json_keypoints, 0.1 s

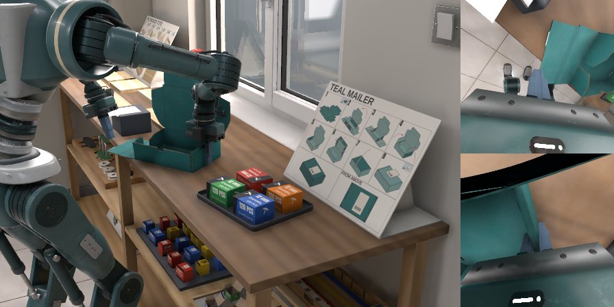R 468 -202 15, -2 -1 -100, 7 -100 1, 9. L 420 159 39, 2 -36 -93, 6 -93 36, 0. Base. Camera -821 -1225 669, 76 55 -36, 58 -81 -1
{"right": {"points": [470.1, -200.7, 134.9, 467.2, -187.3, 14.8, 469.3, -216.0, 15.0]}, "left": {"points": [417.9, 202.6, 150.7, 420.9, 149.8, 42.5, 419.7, 168.4, 35.2]}, "base": [0.0, 0.0, 0.000]}

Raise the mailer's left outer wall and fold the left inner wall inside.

{"right": {"points": [470.8, -199.1, 129.0, 467.1, -187.8, 8.8, 469.1, -215.0, 9.2]}, "left": {"points": [417.9, 202.6, 149.7, 420.9, 149.7, 41.5, 419.7, 168.4, 34.2]}, "base": [0.1, 0.1, 0.000]}
